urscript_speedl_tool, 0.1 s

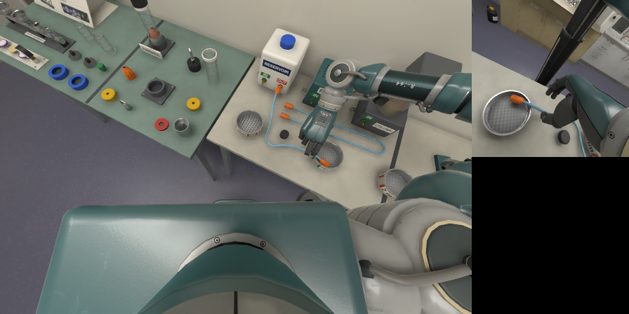R 260 539 217, 13 98 -12, -52 -3 -85, 38, tips 15 20 124, 24 74 126, 7 73 125, -10 40 66, -21 39 59. Base. Camera 639, 0 95 31, 100 0 0

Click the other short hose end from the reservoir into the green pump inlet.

speedl(in_tool([-0.012, -0.013, 0.076, 0.00, 0.00, 0.00]), a=5)
rq_move(152)
set_thumb([0.000, 0.000, 0.000])
set_index([0.000, 0.000, 0.000])
set_middle([0.000, 0.000, 0.000])
set_ring([0.000, 0.000, 0.000])
set_little([0.000, 0.000, 0.000])
set_base([0.000, 0.000, 0.00])
